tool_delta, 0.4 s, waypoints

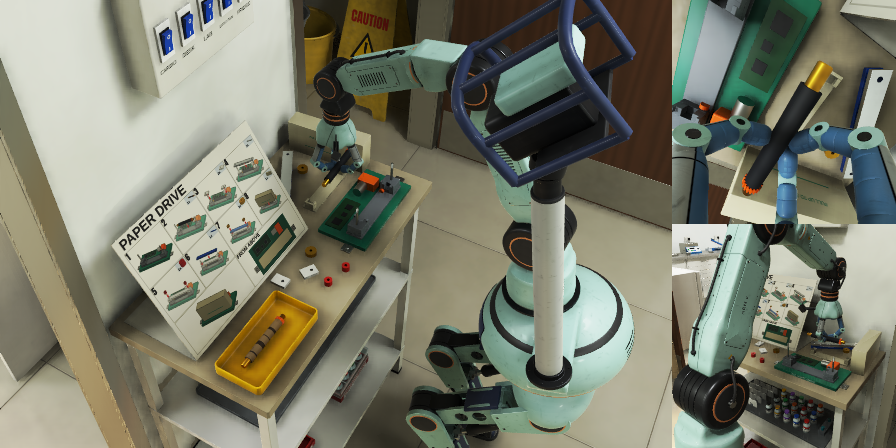R -5 1180 1307, -1 100 0, -86 -1 51, 13, tips 0 -21 133, 10 8 130, -7 8 131. Base. Camera 1272, 0 72 69, 100 0 0

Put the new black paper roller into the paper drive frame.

R505417482501500500487t500507496i496496497m505493495
